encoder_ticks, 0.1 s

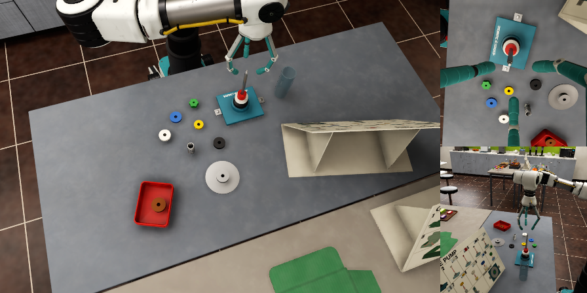R joints 102 23 -84 90 -81 100 -89, 496 13 1072, 0 0 -100, 92 -39 0, 58, tips 0 -35 199, 31 18 199, -30 18 199. Torso joints 343. Base. Camera 934 -310 1791, -32 19 -93, 43 90 4
3211,2308,1096,3068,1125,3186,1037,58,0,-35,199,31,18,199,-30,18,199,343,0,0,2048

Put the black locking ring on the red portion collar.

3214,2352,1098,3025,1118,3203,952,58,0,-35,199,30,17,199,-30,17,199,343,0,0,2048
